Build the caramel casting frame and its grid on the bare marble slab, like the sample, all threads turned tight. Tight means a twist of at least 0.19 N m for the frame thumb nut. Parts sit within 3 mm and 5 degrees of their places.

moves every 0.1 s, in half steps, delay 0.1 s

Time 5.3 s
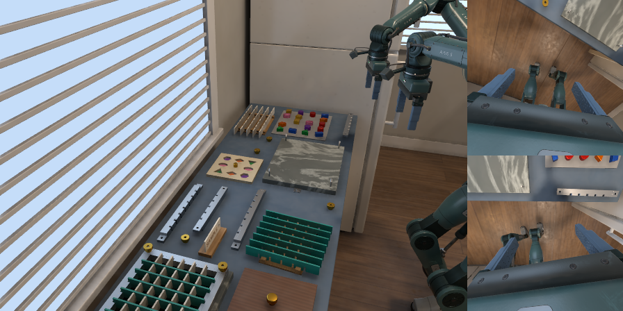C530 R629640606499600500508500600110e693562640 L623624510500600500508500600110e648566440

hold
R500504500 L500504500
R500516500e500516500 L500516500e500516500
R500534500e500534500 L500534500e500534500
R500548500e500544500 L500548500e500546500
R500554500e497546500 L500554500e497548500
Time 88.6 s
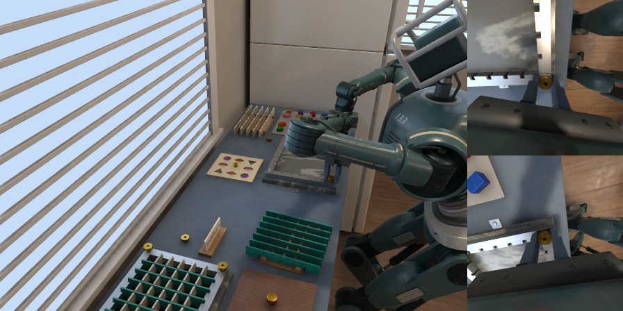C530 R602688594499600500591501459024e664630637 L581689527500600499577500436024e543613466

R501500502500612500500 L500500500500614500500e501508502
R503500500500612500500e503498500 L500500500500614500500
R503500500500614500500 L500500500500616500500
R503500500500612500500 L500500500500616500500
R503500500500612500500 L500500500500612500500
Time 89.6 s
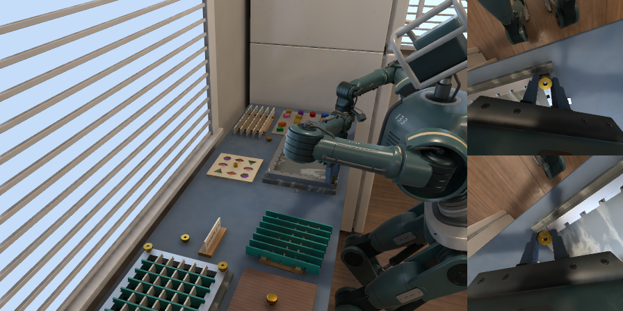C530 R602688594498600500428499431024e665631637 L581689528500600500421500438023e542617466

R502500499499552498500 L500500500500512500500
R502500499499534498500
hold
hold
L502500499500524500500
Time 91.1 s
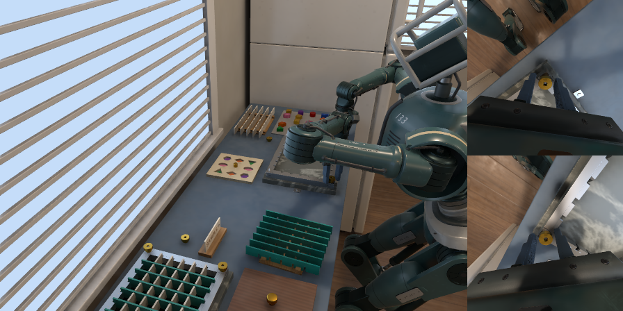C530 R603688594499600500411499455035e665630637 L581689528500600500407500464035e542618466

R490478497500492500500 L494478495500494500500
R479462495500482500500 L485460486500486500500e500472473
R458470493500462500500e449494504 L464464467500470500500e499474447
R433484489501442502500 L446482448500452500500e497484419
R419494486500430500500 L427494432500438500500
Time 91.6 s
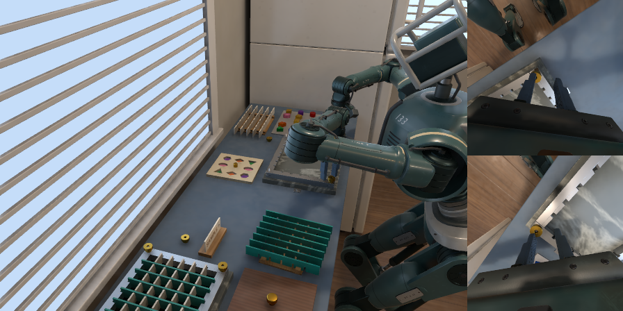C530 R596682593499600500422499438035e659629637 L576682523500600500414500449035e542614460

R416498486500426500500 L420498425500430500500
R416500486500424500500 L417500421500426500500
R416500486500422500500 L417502421500426500500
R414500485500422500500 L417500421500426500500e527500410
R415500487500424503505 L417500421498426501505
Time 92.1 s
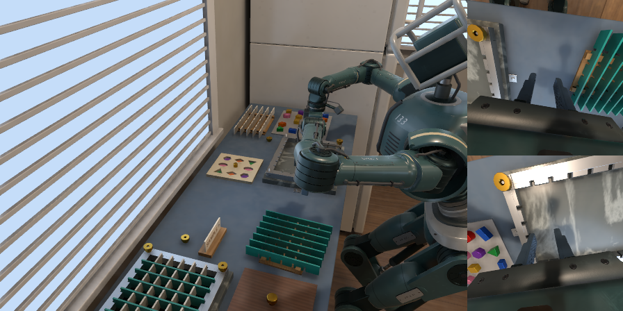C530 R573682590500600499480499402035e636630635 L554682502500600500463500407035e544615431

R419498486500426503500 L417500421498426501500
R425498487500430503500e440492474 L417500421499428498500
R441498490501448502500e455492478 L417500421500428500500
R464500494500466500500 L417500421498426501500
R483500497500484500500 L417500421498426501500
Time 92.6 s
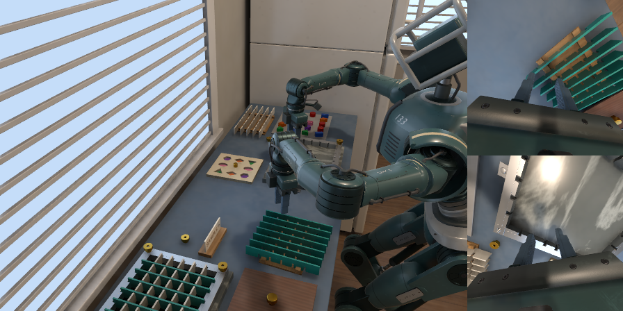C530 R554681586499600500538500407040e618629628 L532682481501600500531500405040e552616411

L417500421500428500500
L417500421500428500500e515502480
L417498421498426501500
L417498421498426501500
L420500422498428501500
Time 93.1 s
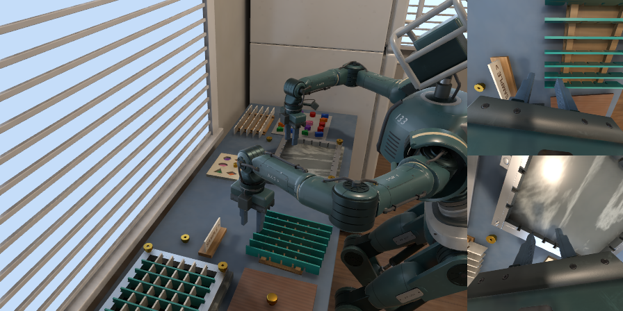C530 R553681586499600500542500409040e616629627 L509682460501600500585499447040e557618404

L419500423498428501500
L419500423500428500500e489500515
L421502426500430500500e483496524
L427504432498436501500
L445504450498452501500
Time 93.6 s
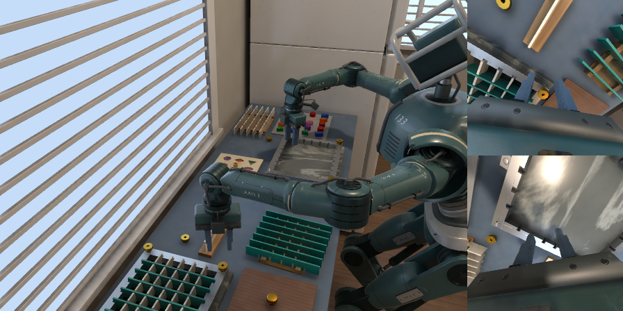C530 R553681586499600500542500409040e616629627 L488682440501600500599499511040e555619406

L466502470500470503500
L484500487500486503500
L495500496
hold
hold
B502498500
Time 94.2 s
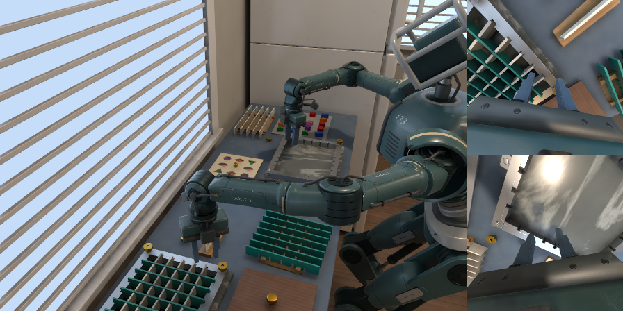C530 R553681586499600500541500409040e616629627 L481683434500600500595500531040e552620411

B508493500
B517485500
B525477500
B531472500
B534469500
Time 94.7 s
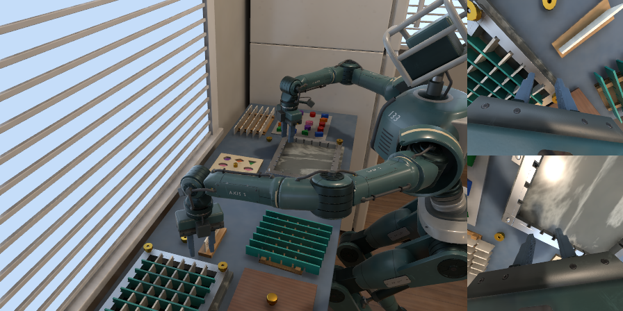C530 R549681593499600500541500409040e612629635 L477683441500600500595500530040e548620418

B535468500
B534469500
B530474500
B524479500
B515486500
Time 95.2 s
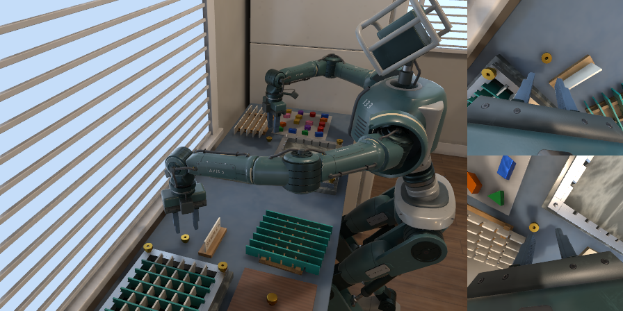C530 R537681615499600499541500409040e600629656 L465683463500600499595500530040e536620439

B506494500
hold
L500500497
hold
hold
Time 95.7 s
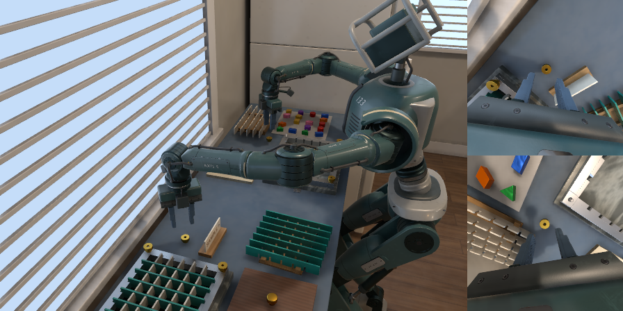C530 R535681619499600500541500409040e598629661 L463683467500600500595500530040e534620444

hold
R500500500
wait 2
R501508502500482500500
R504518502500464500500
R504536502500464500500
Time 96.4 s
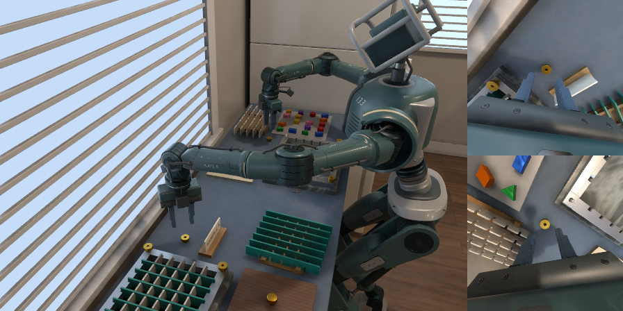C530 R535682620499600500546500411040e598630661 L463683467500600500595500530040e534620444

R503550500500474500500
R500556500500486500500
R500556500
R500542500
R500526500500500500471
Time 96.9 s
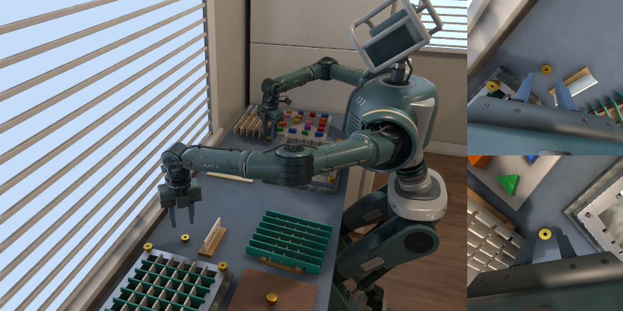C530 R535694620499600500563500422040e598635661 L463683467500600499595500530040e534620444

hold
hold
R500500500
hold
hold
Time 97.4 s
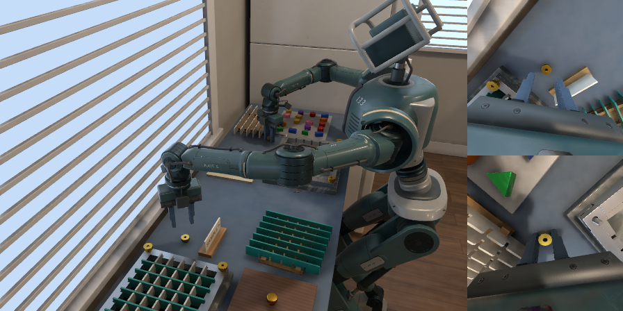C530 R535698620499600500563500422024e598636660 L463683467500600500595500530040e534620444

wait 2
R500478500
R500454500
R500430500500498500500
R502422499500492500500
R505444497500476500500
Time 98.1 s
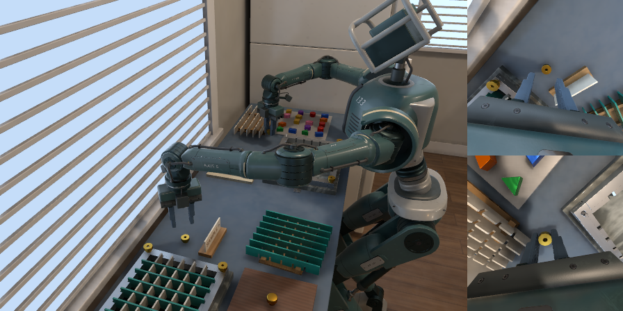C530 R535687620499600500564500423024e598633661 L463683467500600499595500530040e534620444

R509476496500458500500
R513494494500442500500
R516498491500430500500e509490506
R517500490500426500500e508492504
R517500490499426498500
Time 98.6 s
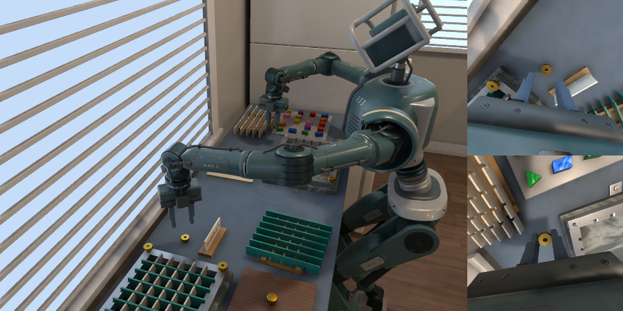C530 R539681618499600500593501462024e600629662 L463683467500600500595500530040e534620444

R519500492499424498500
R517500493500424500500
R516500491500424500500
R517500490500424500500
R517500490500424500500
